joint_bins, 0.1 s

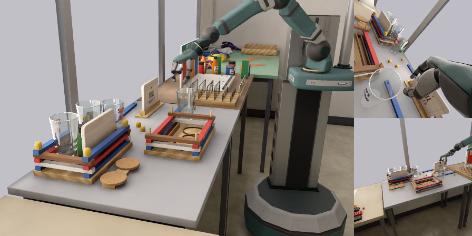R joints 67 40 82 12 2, 356 -647 984, 8 -13 -99, 36 -92 15, 18, tips 15 24 124, 16 70 126, 6 44 74. Torso joints 608. Base. Camera 1846 -495 1312, -94 -10 -32, -11 99 1

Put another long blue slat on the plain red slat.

131 128 129 129 140 48 128 128 128 128 128 128 128 128 128 128 128 128 128
